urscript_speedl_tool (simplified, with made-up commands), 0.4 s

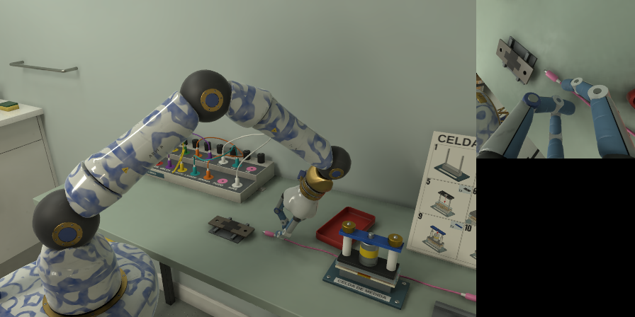R 83 584 847, -44 85 29, 70 53 -48, 24, tips 0 22 119, 17 9 146, -17 9 147. Base. Camera 626, -2 41 91, 100 5 0

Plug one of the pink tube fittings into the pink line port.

speedl(in_tool([0.002, 0.005, 0.061, -0.01, -0.02, -0.07]), a=5)
rq_move(212)
set_thumb([0.000, 0.000, 0.000])
set_index([0.000, 0.000, 0.000])
set_middle([0.000, 0.000, 0.000])
set_base([0.000, 0.000, 0.000])
